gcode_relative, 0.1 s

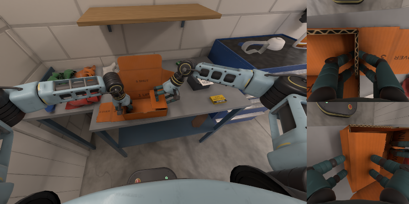R 482 -91 66, -1 44 -90, -1 90 44, 50, tips 19 -33 116, 19 33 116, -19 33 116, -19 -32 115. L 477 116 18, 14 0 -99, 1 100 0, 0, tips 19 4 129, 19 -8 129, -19 -4 130, -19 8 130. Base. Head -6 52. Camera 126 -9 510, 61 -6 -79, -10 -99 0

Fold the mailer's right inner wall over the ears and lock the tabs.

T1 G91 G1 X0.0 Y0.3 Z-3.0 A-4.0 B-0.1 C0.0 S59.7
T1 M100 (middle) 0.0 2.6 0.5
